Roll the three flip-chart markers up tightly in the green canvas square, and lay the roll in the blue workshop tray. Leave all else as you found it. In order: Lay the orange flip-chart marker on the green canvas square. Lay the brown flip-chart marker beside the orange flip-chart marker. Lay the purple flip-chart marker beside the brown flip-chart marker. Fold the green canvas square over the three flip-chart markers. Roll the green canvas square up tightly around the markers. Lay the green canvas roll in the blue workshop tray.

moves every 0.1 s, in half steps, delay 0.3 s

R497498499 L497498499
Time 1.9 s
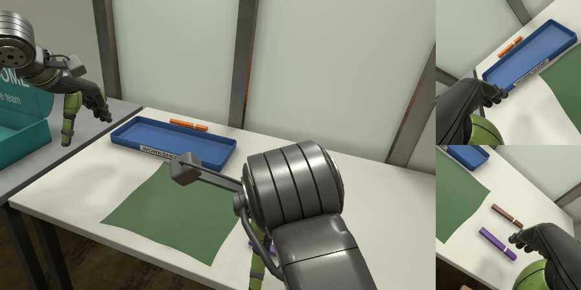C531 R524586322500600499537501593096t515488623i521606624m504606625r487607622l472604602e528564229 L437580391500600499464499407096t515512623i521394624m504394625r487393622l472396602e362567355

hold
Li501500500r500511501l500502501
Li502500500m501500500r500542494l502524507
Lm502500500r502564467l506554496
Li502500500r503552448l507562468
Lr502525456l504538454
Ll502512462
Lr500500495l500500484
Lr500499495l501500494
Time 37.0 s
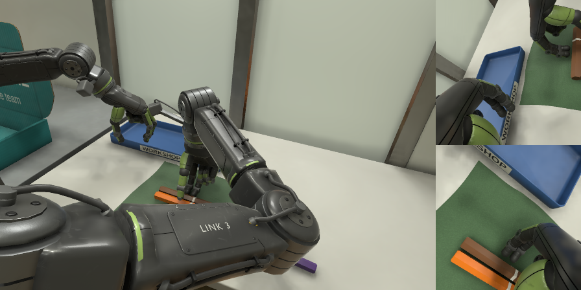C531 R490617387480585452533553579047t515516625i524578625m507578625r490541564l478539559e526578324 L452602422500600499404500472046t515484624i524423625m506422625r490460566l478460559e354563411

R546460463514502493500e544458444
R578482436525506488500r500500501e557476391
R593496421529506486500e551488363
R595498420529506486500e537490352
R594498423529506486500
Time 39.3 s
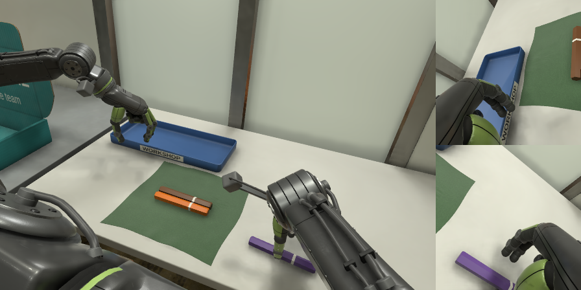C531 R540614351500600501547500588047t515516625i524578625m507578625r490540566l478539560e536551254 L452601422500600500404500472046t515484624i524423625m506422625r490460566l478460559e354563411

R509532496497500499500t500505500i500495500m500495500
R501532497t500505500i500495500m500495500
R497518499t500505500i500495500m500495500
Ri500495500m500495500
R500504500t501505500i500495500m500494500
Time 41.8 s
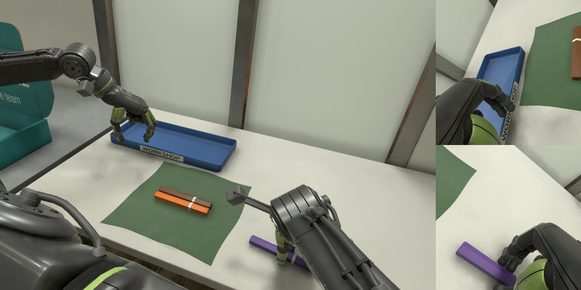C531 R542621351500600500547500588023t514524625i524562625m506561626r490541564l479540558e536553256 L452602422500600499404500472046t515484624i524423625m506422625r490460566l478460559e354563411

Rt501500500
Rt500502500
Rt501508499i499497500m500497499
Rt501513498i499495499m500495498r500500497l501501498
Rt501516496i499493498m500494497
Rt499498500i500502500m500503500r500500501l500500501
Rt499495501i501504500m500504501r500500502
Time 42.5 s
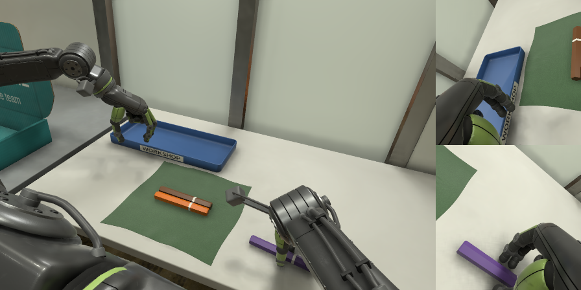C531 R542621351500600500547500588026t515525624i523566625m506566625r490540566l479539559e536552255 L452601422500600500404500472046t515484624i524423625m506422625r490460566l478460559e354563411

Rt499494502i501504501m500505502
Rt500501501i500497501m500497501
Rt500504500i500497500
Rt500506500i500494500m500494500
Rt500505500i500494500m500494500
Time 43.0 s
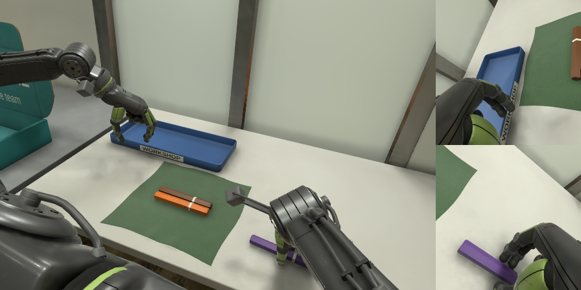C531 R542621351500600500547500588026t515527624i524567625m506568626r490540566l479539560e536552255 L452601422500600500404500472046t515484624i524423625m506422625r490460566l478460559e354563411

Rt500499500m500494500
Rt500504499i499499499m500498499
Rt501511497i499498498m500497497r500500498l500501498
Rt502518495i499496498m499496497r500500497l501500497
Rm499494497l501501497
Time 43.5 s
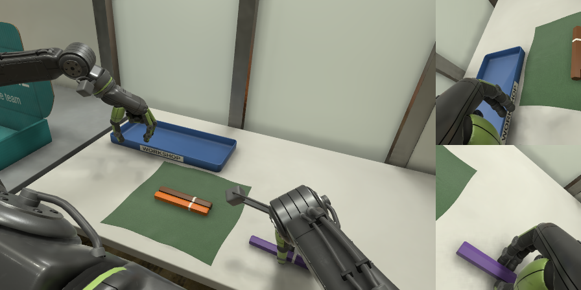C531 R542621351500600500547500588018t515528625i524561626m507561626r490540566l479539560e536552255 L452601422500600500404500472046t515484624i524423625m506422625r490460566l478460559e354563411

Ri499493498r500500497l501501497
Rt501514496r500500497
Rl500500498
Rr500500497l500500498
hold
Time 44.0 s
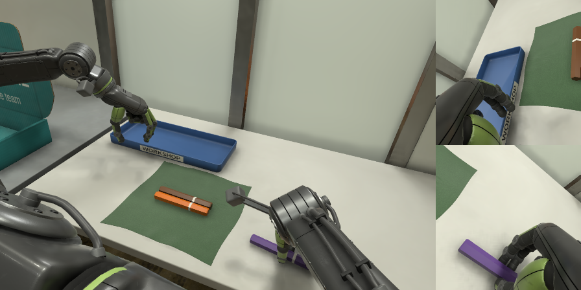C531 R542621351500600500547500588016t515531624i523562625m506562625r490541562l479540556e536552255 L452601422500600500404500472046t515484624i524423625m506422625r490460566l478460559e354563411

Rr500501497l500501498
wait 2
R499480498r499501498l500501498
R496458502
R488438512496500502500
R473432526491498504500 L497498499
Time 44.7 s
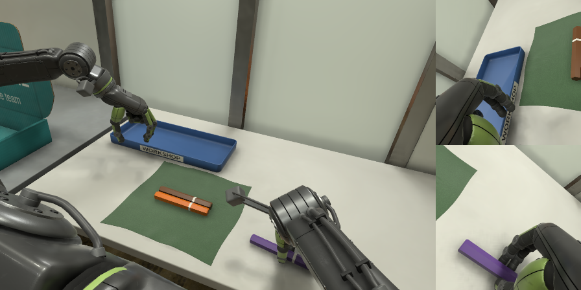C531 R542621351500600500547500588016t515531624i523562625m506562625r490541557l479541552e536552255 L452601422500600500404500472046t515484624i524423625m506422625r490460566l478460559e354563411

R449454555484496508500
R429484580478496510500
R419498591475496512500
R417498592473496513500e499556662
R417498590473496513500e484536658
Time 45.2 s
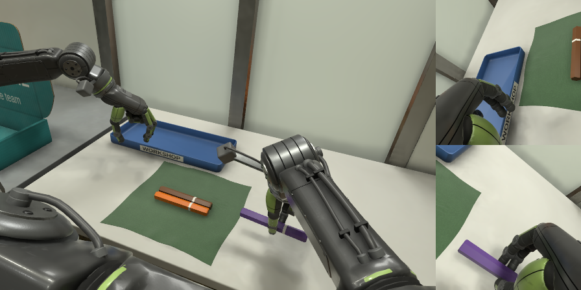C531 R534608359496600491545510589015t515531624i523562625m506562625r490542556l478542551e539557263 L452601422500600500404500472046t515484624i524423625m506422625r490460566l478460559e354563411

R416496588475496512500e469520654
R416498588475496512500t500514496r500501500
R417502588475496512500
R423510581478496510500
R433516569484496508500
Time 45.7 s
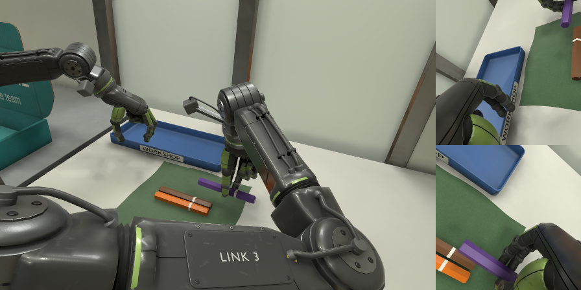C531 R511608383485593466539537584015t515531624i523562625m506562625r490542556l478542551e536571305 L452601422500600500404500472046t515484624i524423625m506422625r490460566l478460559e354563411

R461512538
R487502510
hold
R501500497
R499502498
